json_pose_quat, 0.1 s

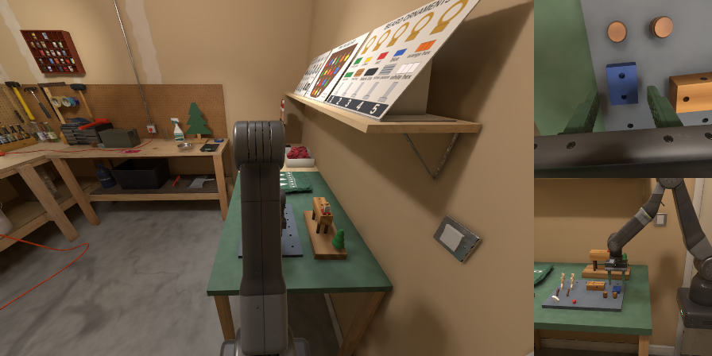R 501 -49 70, 0 0 -100, 100 0 0, 58. Base. Camera -77 -2 693, 88 -2 -47, -2 -100 0
{"arm": {"position": [0.501, -0.049, 0.070], "rotation": [0.001, -0.707, -0.707, 0.001], "gripper": 0.058}, "base": [0.000, 0.000, 0.000]}

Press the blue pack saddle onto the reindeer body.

{"arm": {"position": [0.500, -0.049, 0.066]}}
